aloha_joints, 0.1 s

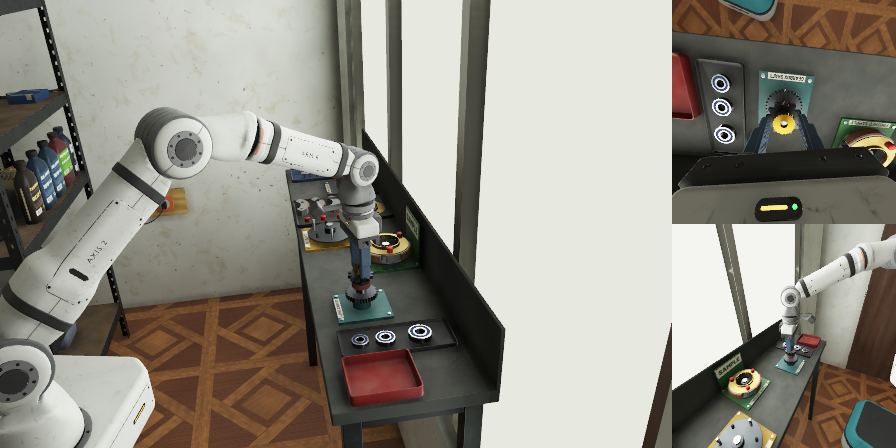R joints -42 44 72 0 64 17, 549 437 106, 0 0 -100, -42 91 0, 41. Torso joints 504. Camera 635 -608 700, -11 90 -43, 99 10 -5
[-0.730, 0.767, 1.254, -0.002, 1.118, 0.298, 0.37, 0.504]

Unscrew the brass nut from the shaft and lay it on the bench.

[-0.731, 0.769, 1.251, -0.004, 1.121, 0.831, 0.37, 0.504]
